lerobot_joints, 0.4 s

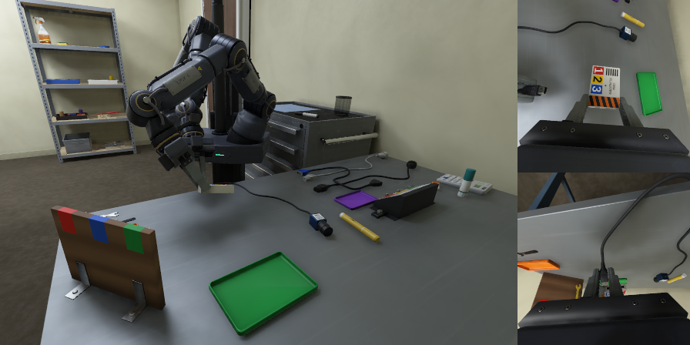R joints -68 64 -44 108 -43 -18 57, 502 103 79, 60 35 -72, -57 82 -8, 15. L joints -20 66 -2 57 -53 84 -15, 610 156 104, 3 61 -79, 78 48 40, 55. Torso joints 497. Camera 1152 382 372, -92 -15 -37, -17 99 3
{"right_j1.pos": -68.2, "right_j2.pos": 63.8, "right_j3.pos": -44.3, "right_j4.pos": 108.4, "right_j5.pos": -43.1, "right_j6.pos": -18.1, "right_j7.pos": 56.6, "right_grip.pos": 13, "left_j1.pos": -19.8, "left_j2.pos": 65.7, "left_j3.pos": -2.4, "left_j4.pos": 57.1, "left_j5.pos": -52.7, "left_j6.pos": 84.0, "left_j7.pos": -14.8, "left_grip.pos": 50, "t1.pos": 497.0}

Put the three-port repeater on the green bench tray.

{"right_j1.pos": -68.4, "right_j2.pos": 63.3, "right_j3.pos": -42.7, "right_j4.pos": 105.1, "right_j5.pos": -51.2, "right_j6.pos": -15.4, "right_j7.pos": 52.9, "right_grip.pos": 0, "left_j1.pos": -22.9, "left_j2.pos": 60.8, "left_j3.pos": -3.8, "left_j4.pos": 64.2, "left_j5.pos": -49.6, "left_j6.pos": 84.6, "left_j7.pos": 2.1, "left_grip.pos": 41, "t1.pos": 497.0}
